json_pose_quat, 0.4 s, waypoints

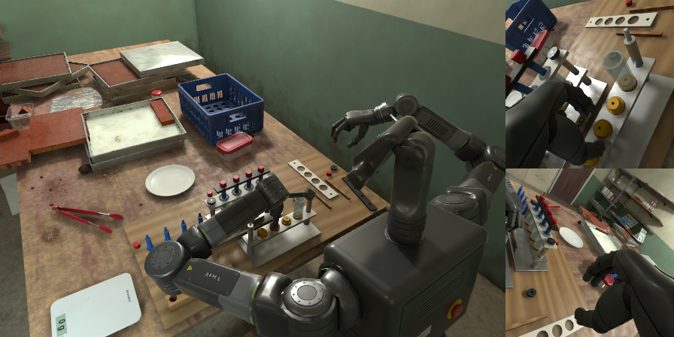R 501 -293 270, 23 25 -94, 63 70 34, 40, tips 14 20 124, 24 75 126, 6 75 125, -10 40 66, -21 39 59. L 439 28 121, -7 0 -100, -84 53 6, 41, tips 15 -19 124, 24 -75 126, 7 -75 125, -10 -40 65, -22 -40 57. Base. Camera -122 467 886, 66 -42 -62, -53 -85 1
{"right": {"position": [0.501, -0.293, 0.270], "rotation": [0.064, 0.354, 0.919, 0.163], "gripper": 0.040, "thumb": [0.014, 0.020, 0.124], "index": [0.024, 0.075, 0.126], "middle": [0.006, 0.075, 0.125], "ring": [-0.010, 0.040, 0.066], "little": [-0.021, 0.039, 0.059]}, "left": {"position": [0.439, 0.028, 0.121], "rotation": [0.029, 0.482, -0.875, -0.018], "gripper": 0.041, "thumb": [0.015, -0.019, 0.124], "index": [0.024, -0.075, 0.126], "middle": [0.007, -0.075, 0.125], "ring": [-0.010, -0.040, 0.065], "little": [-0.022, -0.040, 0.057]}, "base": [0.000, 0.000, 0.000]}

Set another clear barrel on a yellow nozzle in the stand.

{"right": {"thumb": [0.015, 0.019, 0.124], "index": [0.024, 0.074, 0.126]}, "left": {"position": [0.447, 0.089, 0.191], "rotation": [0.029, 0.482, -0.875, -0.019], "thumb": [0.015, -0.018, 0.124], "middle": [0.007, -0.075, 0.126], "ring": [-0.010, -0.040, 0.066], "little": [-0.021, -0.039, 0.059]}, "base": [0.000, -0.001, -0.001]}
